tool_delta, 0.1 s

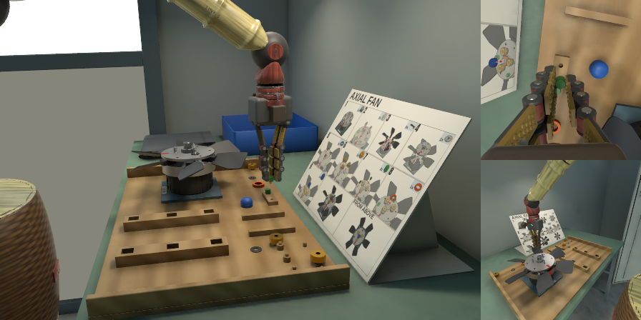R 62 301 936, -1 100 -1, -93 -1 -38, 11. Base. Camera 387, -1 28 96, 100 3 0

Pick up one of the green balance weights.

R473495455500500499495 B500500500
